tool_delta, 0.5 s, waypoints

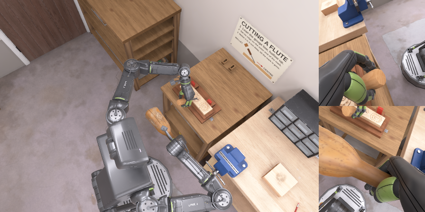R 39 1242 340, -41 91 1, 75 33 58, 0, tips 13 49 119, 20 42 122, 6 35 118, -11 44 118, -27 46 108. L 108 1301 624, -32 95 -8, -62 -14 77, 31, tips 1 -25 122, 25 -69 125, 8 -73 127, -10 -43 56, -22 -42 51. Base. Camera 2278, -2 91 42, 100 2 0

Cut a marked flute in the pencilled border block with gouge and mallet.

R501500498500502499500t510529483i496471478m500500499r500500500l500500500 L501499499498499505485t506484497i499507498m499508498r500500500l500500500 B500500500
